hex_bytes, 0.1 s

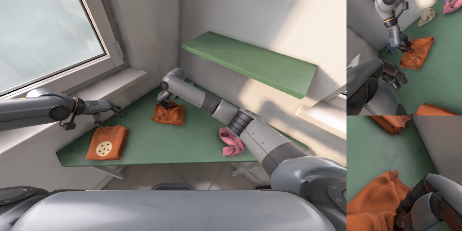R -36 558 465, 27 96 1, -96 27 8, 1, tips 15 35 124, 24 51 125, 6 53 126, -13 48 121. L -288 448 295, 1 100 0, -70 1 -72, 62, tips 17 -7 123, 27 -86 125, 6 -86 125, -16 -86 121. Base. Head 0 54. Camera 1401, 0 81 58, 100 0 0

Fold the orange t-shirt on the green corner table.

80182480C83F8117EEFFF80080080080080080080080080080080080080080080080080080059A800800800800800800800800800800800800800800800800800
